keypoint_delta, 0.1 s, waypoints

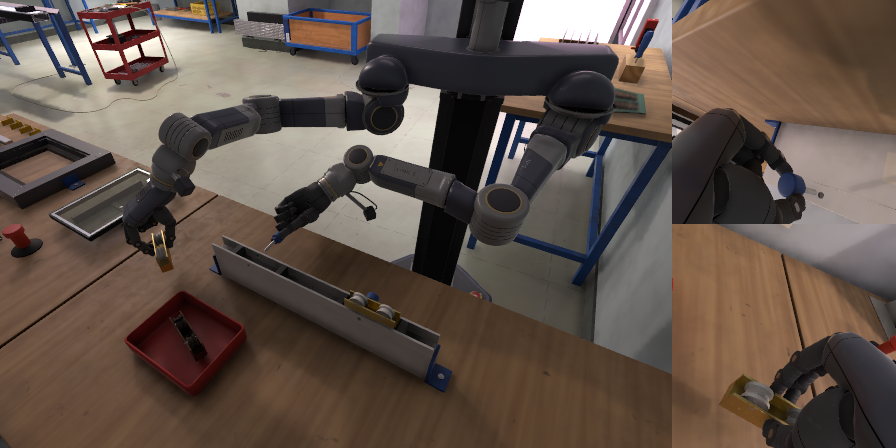R -375 495 525, 0 100 0, -89 0 -45, 17, tips 15 31 124, 24 62 125, 7 63 125, -10 40 60, -21 40 54. L -129 494 547, -55 -4 -84, 61 -71 -37, 7, tips 16 -32 124, 16 -63 125, 7 -45 63, -10 -43 56, -22 -42 51. Base. Camera 575, -2 65 76, 100 2 0

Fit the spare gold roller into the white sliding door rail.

R521482495487500494515500505t501515495i499491498m500492497r500501498l500500499 L501499499494507504503497500t502483494i503517494m500500501r500500500l500500500 B500500500
